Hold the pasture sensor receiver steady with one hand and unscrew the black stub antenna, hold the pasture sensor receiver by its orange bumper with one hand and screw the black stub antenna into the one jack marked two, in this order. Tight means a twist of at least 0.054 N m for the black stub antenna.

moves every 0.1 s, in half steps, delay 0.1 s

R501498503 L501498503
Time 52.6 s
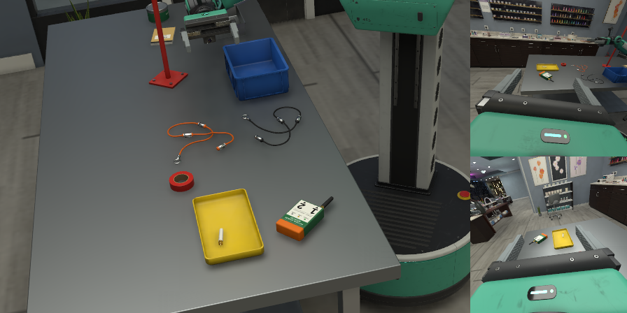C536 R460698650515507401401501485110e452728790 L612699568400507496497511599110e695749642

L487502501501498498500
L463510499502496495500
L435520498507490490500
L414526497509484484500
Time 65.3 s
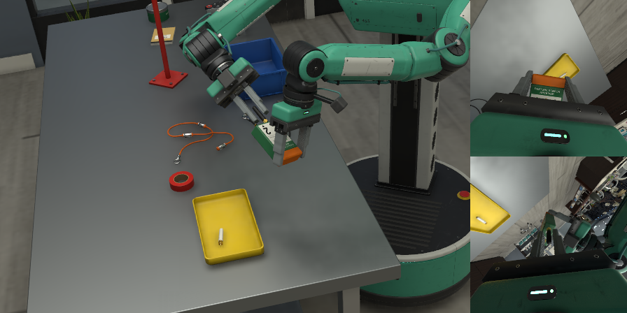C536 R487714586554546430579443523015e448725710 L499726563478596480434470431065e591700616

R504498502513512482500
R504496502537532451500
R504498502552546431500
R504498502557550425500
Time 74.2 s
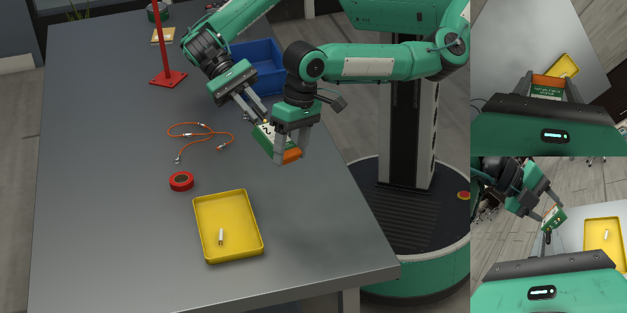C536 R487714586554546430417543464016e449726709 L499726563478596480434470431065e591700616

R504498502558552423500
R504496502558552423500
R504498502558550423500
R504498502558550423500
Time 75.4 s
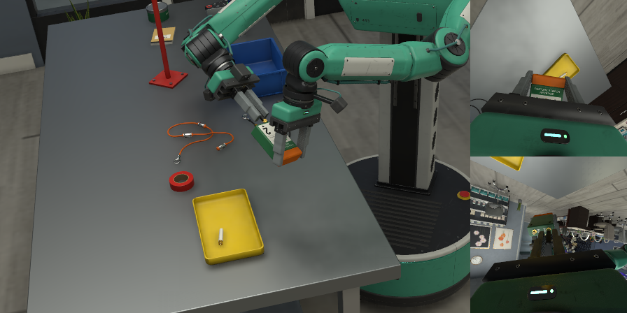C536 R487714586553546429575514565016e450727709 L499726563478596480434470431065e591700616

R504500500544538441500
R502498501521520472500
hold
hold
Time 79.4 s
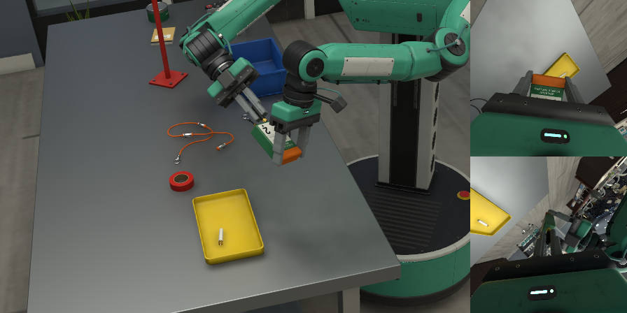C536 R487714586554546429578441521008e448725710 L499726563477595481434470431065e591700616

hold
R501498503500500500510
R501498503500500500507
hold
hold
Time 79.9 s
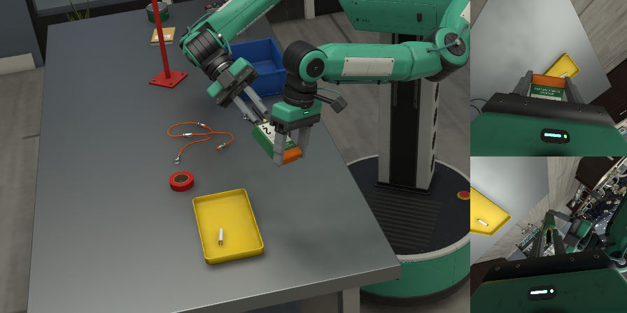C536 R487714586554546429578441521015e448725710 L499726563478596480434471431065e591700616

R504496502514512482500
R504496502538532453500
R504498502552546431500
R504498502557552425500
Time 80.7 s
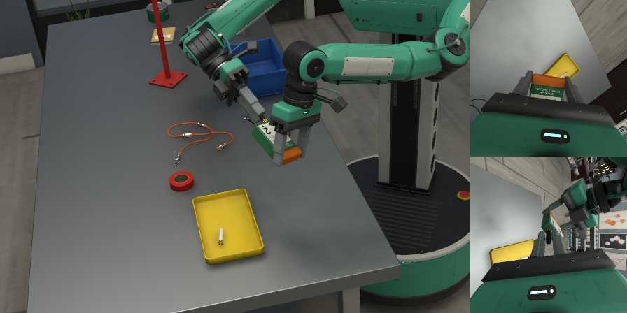C536 R487714586554546429502416446015e448725710 L499726563478596480434470431065e591700616

R504498502560552424500
R504496502558552423500e507508494
R504496502558552423500
R504498502558550423500
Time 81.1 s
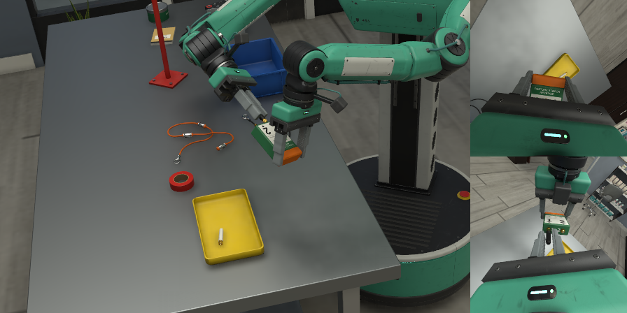C536 R487714586553547430439464430015e448725709 L499726563478596480434470431065e591700616

R502498501558550423500
R504498502558552423500
R504496502558552423500
R503498503558550423500
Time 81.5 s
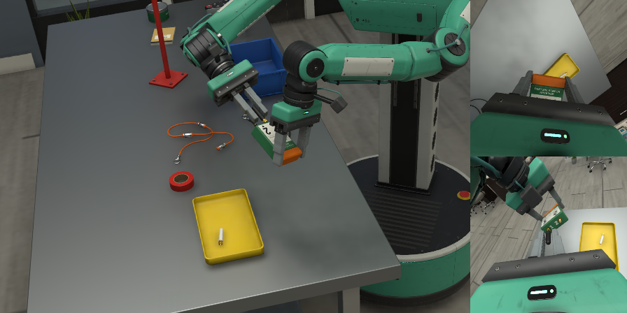C536 R487714586554546430416535459015e449726710 L499726563478596480434470431065e591700616

R502498501558550423500
R502496501560552424500
R504496502560552424500
R504496502557550425500
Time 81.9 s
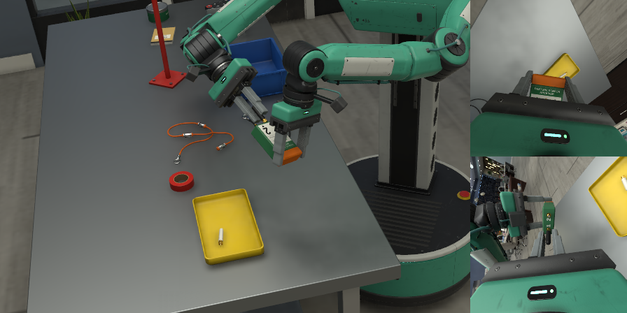C536 R487714586554546430447584515015e448726710 L499726563478596480434470431065e591700616

R504498502558550423500
R502498501560552424500e508506492
R503498499560552424500
R504498500558550423500
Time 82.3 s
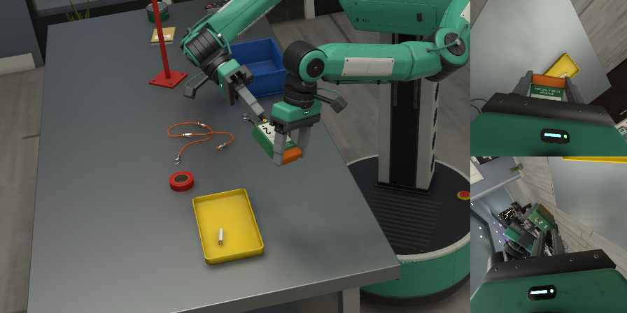C536 R487714586553546429513578561015e449726709 L499726563478596480434470431065e591700616

R506500501558550423500
R504498502558550423500
R504498502560550424500
R504498500560552424500
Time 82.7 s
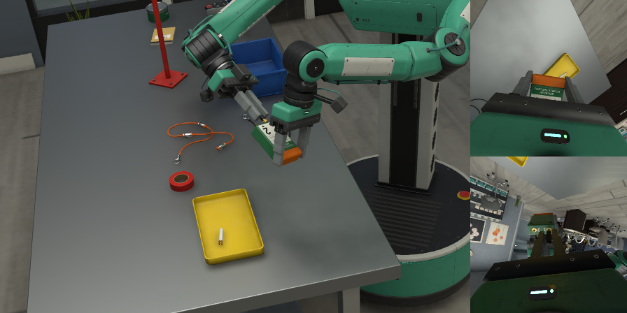C536 R487714586554546429570523568015e449727709 L499726563478596480434470431065e591700616

R504498500546540442500
R504498502522518470500
hold
hold
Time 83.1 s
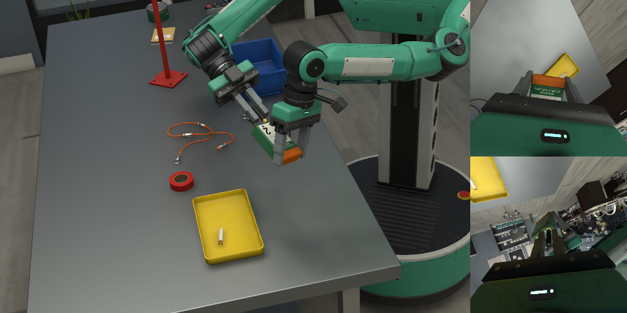C536 R487714586554546429584479550015e450727709 L499726563478596480434470431065e591700616

R504498502499500502485
hold
hold
hold
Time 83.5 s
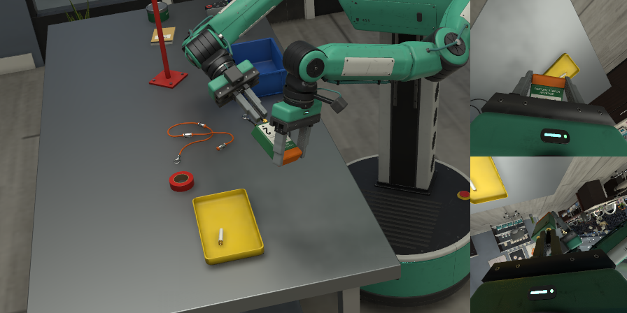C536 R488714586554546429584480550009e450727709 L499726563478595480434470431065e591700616

R502498501487490518500
R502498501463468549500
R502498501447454570500
R504498502442450577500
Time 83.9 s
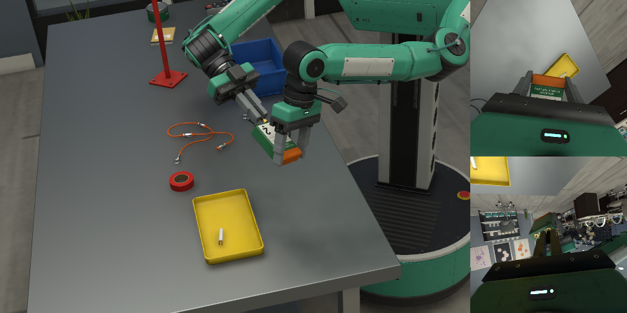C536 R487714586554546429572518567009e449727709 L499726563478595480434470431065e591700616

R504496502442450577500
R504496502442450577500
R502498501440450576500
R502498501440450576500
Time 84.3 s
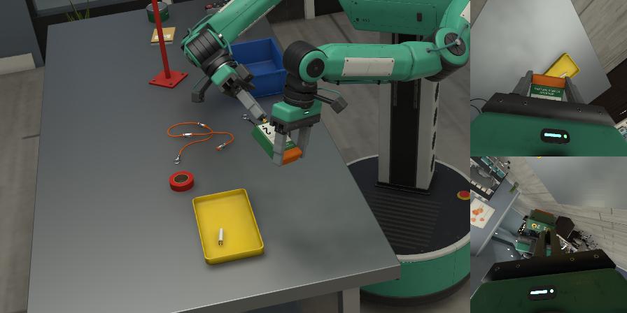C536 R487714586554546429517576562009e449726709 L499726563478595480434470431065e591700616

R502498501441450579500
R504496502441450579500
R504498502442450577500
R504498502442450577500
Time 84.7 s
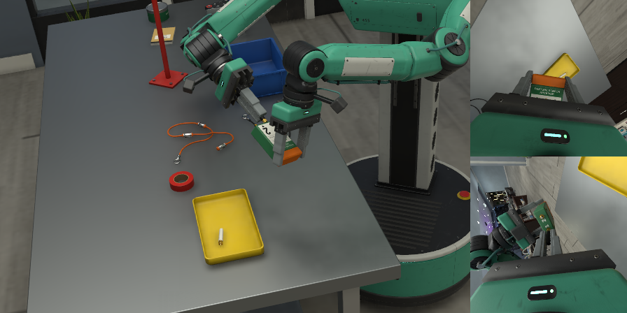C536 R487714586554546430451585518009e449726709 L499726563478595481434470431065e591700616

R502498501441448579500
R502498501441448579500
R502498501442450577500
R504498502442450577500e507506494
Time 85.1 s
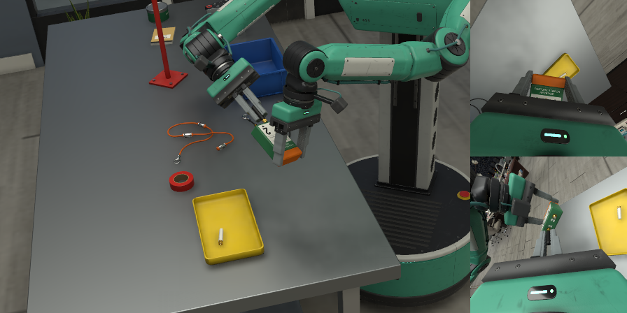C536 R487714586554546430416539462009e448725709 L499726563478596481434470431065e591700616

R504498502442448577500
R504498500441448579500
R502498501441450579500
R504498502442450577500
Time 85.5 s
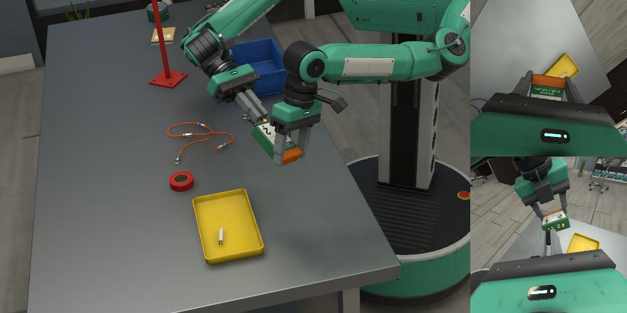C536 R487714586554547430436468430009e449725709 L499726563477595481434470431065e591700616

R504498502442448577500
R502498501442448577500
R502498501442450577500
R501498503441450579500
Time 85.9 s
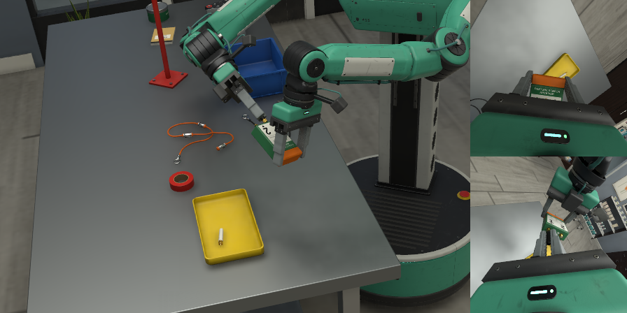C536 R487714586554546430497418443009e448725710 L499726563478596481434470431065e591700616

R501496503441450579500
R501496503442450577500
R501496503442450577500
R501498503441450579500
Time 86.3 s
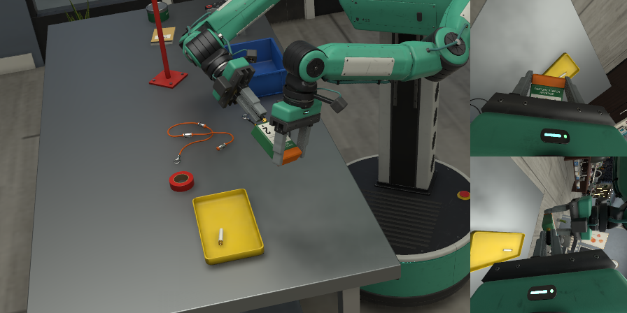C536 R487714586553546429560420493009e448725710 L499726563478596481434470431065e591700616

R503496503454460560500
R503496503478480530500
hold
hold
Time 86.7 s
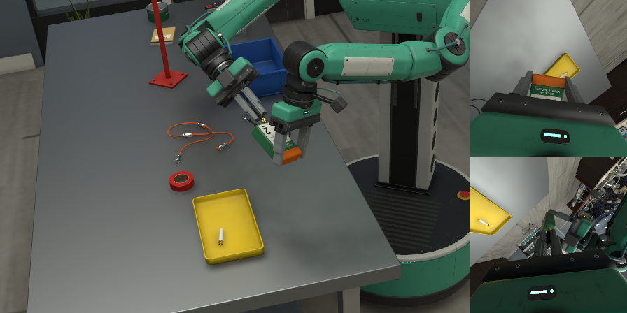C536 R487714586553546429578441520009e448724710 L499726563478596481434470431065e591700616

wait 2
R501496503
R498494505
R492492503
R488488497
R482486486
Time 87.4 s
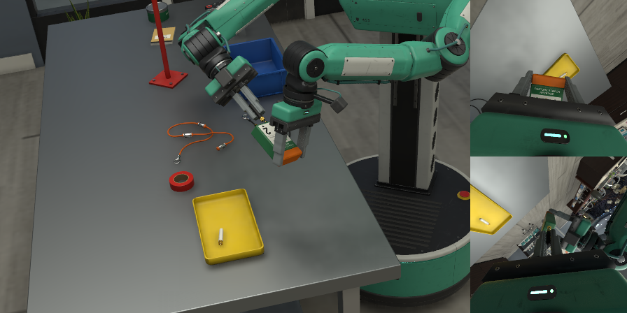C536 R485713587553546429578441520009e447723710 L499726563478596480434470431065e591700616

R480486476
R485490476
R493494482
hold
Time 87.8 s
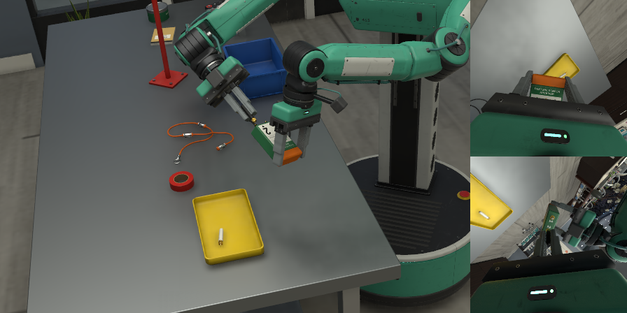C536 R481711582554546429578441520009e448721706 L499726563478596480434470431065e591700616

R503496499
hold
hold
R505500498
R509502495
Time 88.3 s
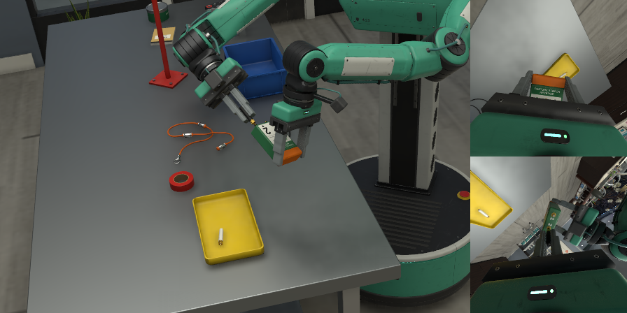C536 R481711581553546429578441520009e449721705 L499726563478596480434470431065e591700616

R510502493
R507500494504504495500
R505500498524520471500
R504500500545540443500
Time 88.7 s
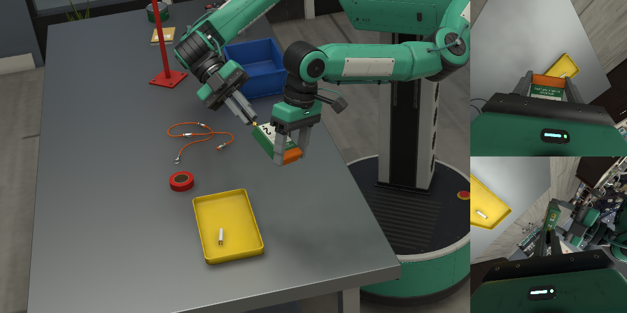C536 R482712580554546430576437516009e449721704 L499726563478596481434471431065e591700616

R504498502555548430500
R504498502557550427500e506506492
R504500500557550427500
R504500500557550427500
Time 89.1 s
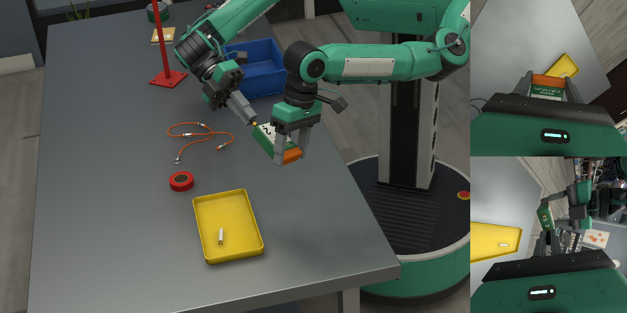C536 R482712580553547430531412465009e450722704 L499726563478596481434471431065e591700616

R504498500557550427500
R504498500556550429500
R504498500556548429500
R504498500557548427500
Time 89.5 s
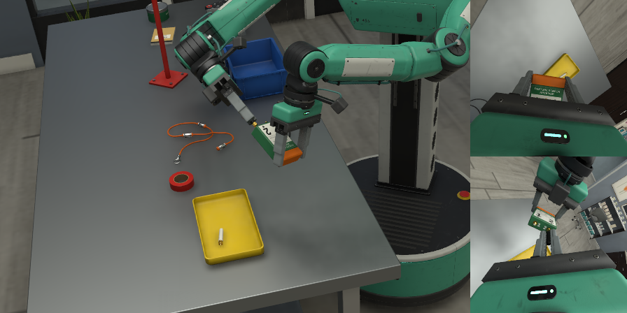C536 R482712580554547430466436431009e449722704 L499726563478596481434471431065e591700616

R504498500557550427500
R504498500556550429500
R504498502554550428500
R504498500554550428500
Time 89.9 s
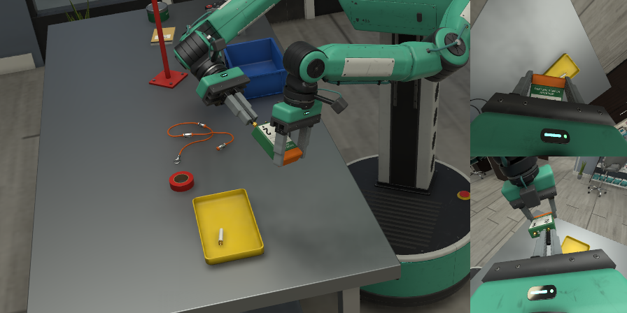C536 R482712580554547430422498438009e449721704 L499726563478596481434471431065e591700616

R504498500556548429500 L502496505500500500500
R504498500557548427500
R504498500557550427500
R504498500556550429500
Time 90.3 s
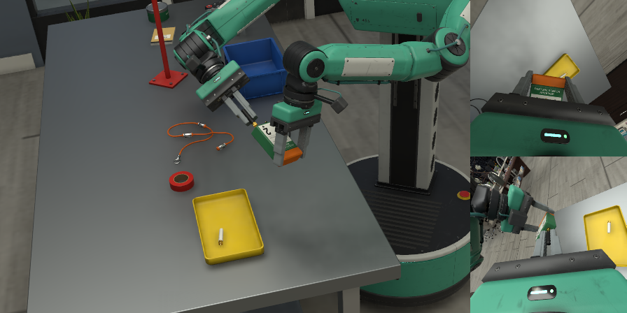C536 R482712580555546430423562481009e449721704 L499726563478596481434471431065e591700616

R504496502556550429500
R504496502556550429500
R502496501556550429500e505504494
R502496501556550429500
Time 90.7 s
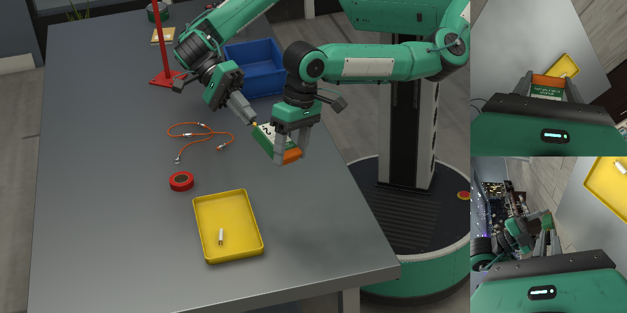C536 R482712580554546430470589535009e448721705 L499726563478596481434471431065e591700616

R502498501557550427500
R502496501554550428500
R502496501556550429500
R502496501557550427500
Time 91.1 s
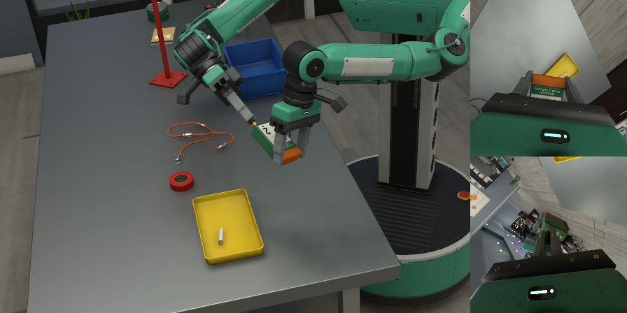C536 R482712580554546429535564568009e448720705 L499726563478596481434471431065e591700616

R502496501554550428500
R501496503554548428500
R501496503556548429500
R501496503552546431500
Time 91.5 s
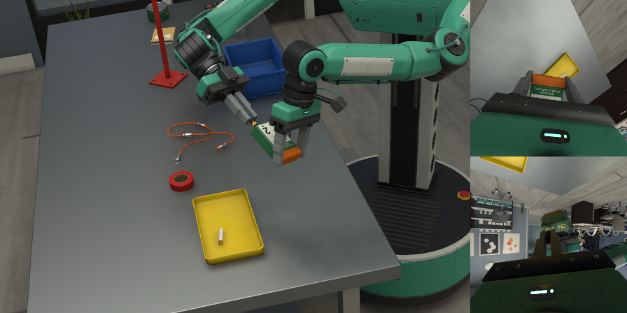C536 R482711580554546430579502562009e448719705 L499726563478596481434471431065e591700616

R501496503532530457500
hold
R501496503501502498500
hold
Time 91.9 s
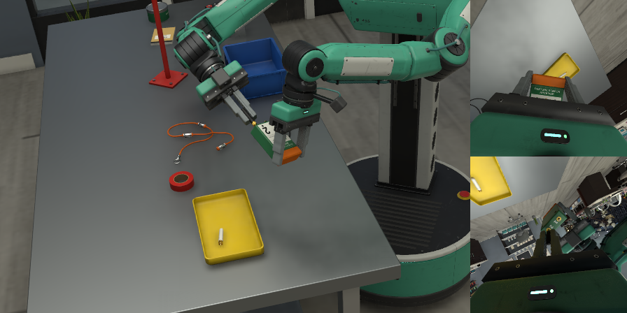C536 R482711580554546429584470545009e447719706 L499726563478596481434471431065e591700616

R501496503500500500510
R501496503499500502507
R504498502495498506500
R504498502475480532500
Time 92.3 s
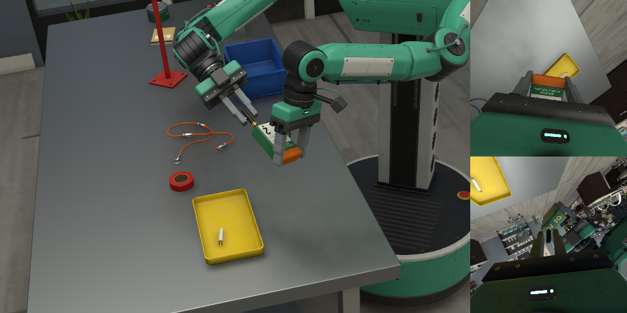C536 R481711580554546429584470545016e447719706 L499726563478596481434471431065e591700616

R504498502453460562500
R504498502443450575500
R504498502442448577500
R504498502439448578500
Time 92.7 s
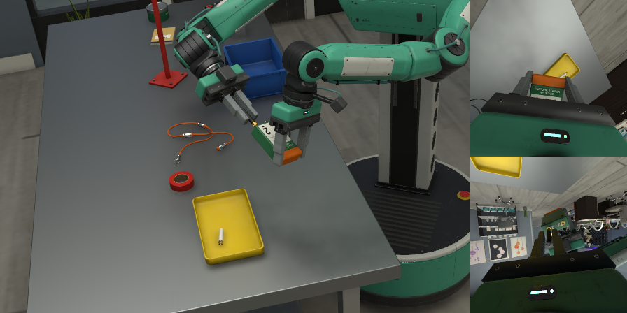C536 R481711580554546429568526569016e448720706 L499726563478596481434471431065e591700616

R504496502439448578500
R504496502441450579500
R504496502439450578500
R504498502440448576500
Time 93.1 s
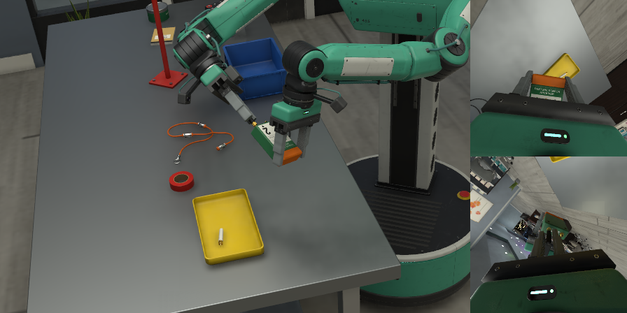C536 R481711580554546429508580559016e448720706 L499726563478596481434471431065e591700616

R502498501442448577500
R502498501441450579500
R504496502439450578500
R503496503439448578500
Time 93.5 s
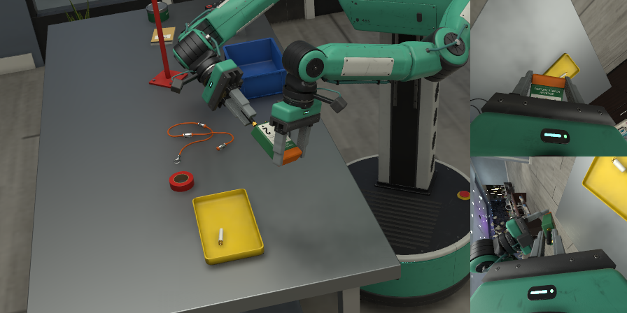C536 R481711580554546430444582511016e448721705 L499726563478596481434471431065e591700616

R504498502441448579500
R504500502442448577500
R504498500440448576500
R503498499439448578500
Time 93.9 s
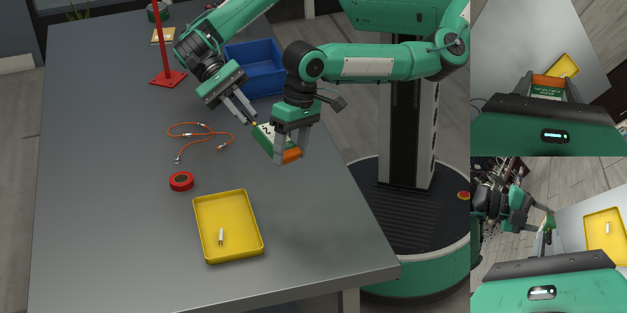C536 R482711580554546430416530455016e449721705 L499726563478596481434471431065e591700616

R504500502441450579500
R504498502442450577500
R504498502440448576500
R504498500440448576500
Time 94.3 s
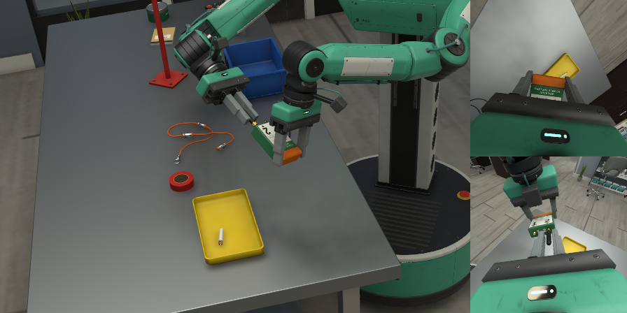C536 R482711580554547430443459429016e449721705 L499726563478596481434471431065e591700616

R504498500444452571500
R504498500466470546500
R504498502488490517500
hold
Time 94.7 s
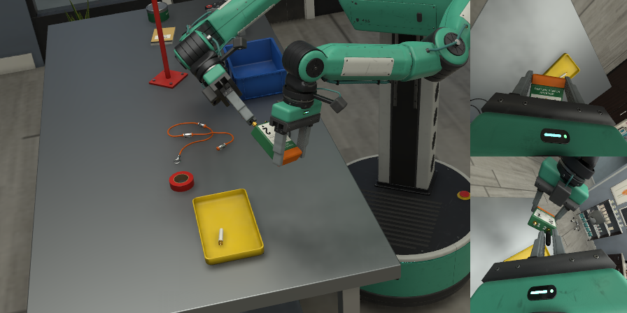C536 R482712580554547430488422439016e449721704 L499726563478596481434471431065e591700616

R501498503500500500484
hold
hold
hold
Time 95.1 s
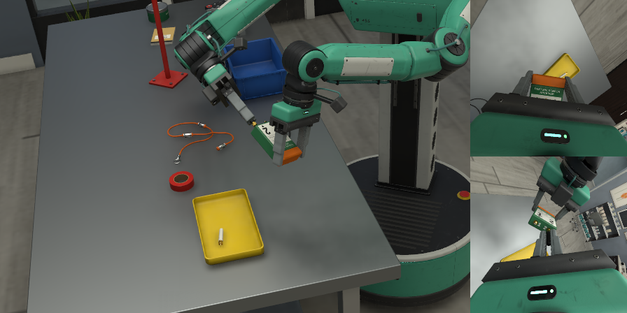C536 R482712580554547430488422439009e449721704 L499726563478596481434471431065e591700616

R504496502504504495500
R504496502525522469500
R504496502546542440500e508506492
R502498501557550425500
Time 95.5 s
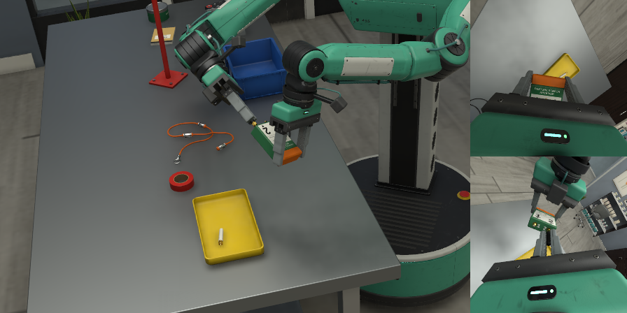C536 R482712580553547430461440430009e449722704 L499726563478596481434471431065e591700616

R502498501558552423500
R502498501558552423500
R504496502558552423500
R504496502558552423500
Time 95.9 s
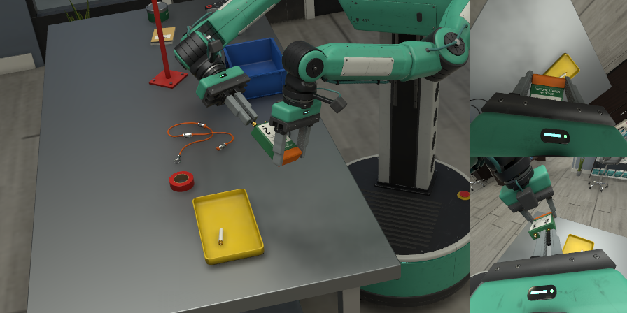C536 R482712580554547430419508442009e449722704 L499726563478596480434471431065e591700616

R504496502558552423500
R502496501560552424500
R502496501560552424500
R502498501558552423500
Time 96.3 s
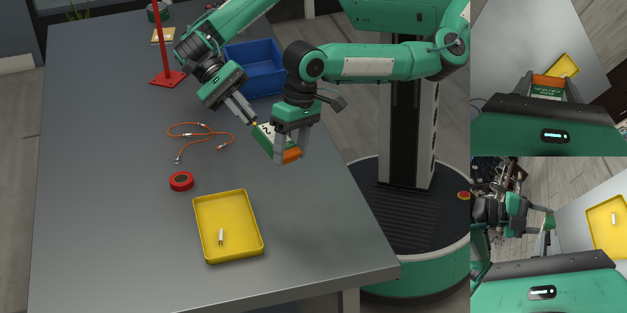C536 R482712580554547430430570492009e449721704 L499726563478596481434471431065e591700616

R504498502558554423500
R504496502560554424500
R504496502560552424500
R502498501558552423500
